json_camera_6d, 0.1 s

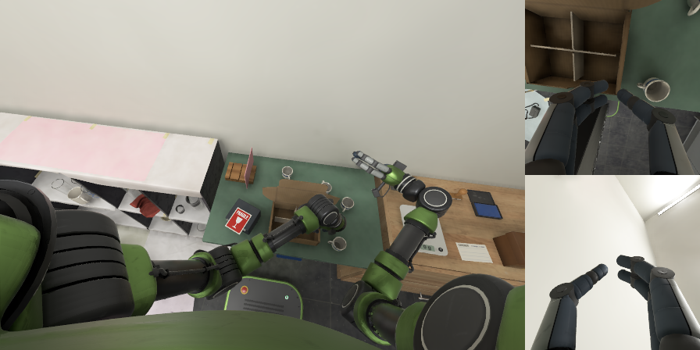R 305 -59 679, -86 -51 7, -27 33 -90, 12, tips 0 -15 145, 12 14 147, -12 14 146. L 233 214 850, -8 43 90, 98 17 0, 12, tips 0 15 145, 12 -15 146, -12 -14 146. Base. Camera 984, 0 -51 -86
{"right": {"position": [0.305, -0.059, 0.679], "rotation": [-0.436, 0.794, 0.423, -0.269, 0.333, -0.904], "gripper": 0.012, "thumb": [0.000, -0.015, 0.145], "index": [0.012, 0.014, 0.147], "middle": [-0.012, 0.014, 0.146]}, "left": {"position": [0.233, 0.214, 0.850], "rotation": [0.154, -0.887, 0.436, 0.985, 0.173, 0.004], "gripper": 0.012, "thumb": [0.000, 0.015, 0.145], "index": [0.012, -0.015, 0.146], "middle": [-0.012, -0.014, 0.146]}, "base": [0.000, 0.000, 0.000]}

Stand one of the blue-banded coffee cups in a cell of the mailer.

{"right": {"position": [0.305, -0.059, 0.679], "rotation": [-0.434, 0.795, 0.423, -0.269, 0.333, -0.904], "gripper": 0.012, "thumb": [0.000, -0.015, 0.145], "index": [0.012, 0.014, 0.146], "middle": [-0.012, 0.014, 0.146]}, "left": {"position": [0.233, 0.214, 0.850], "rotation": [0.153, -0.887, 0.436, 0.985, 0.172, 0.004], "gripper": 0.012, "thumb": [0.000, 0.015, 0.145], "index": [0.012, -0.015, 0.146], "middle": [-0.012, -0.014, 0.146]}, "base": [0.000, -0.045, -0.002]}
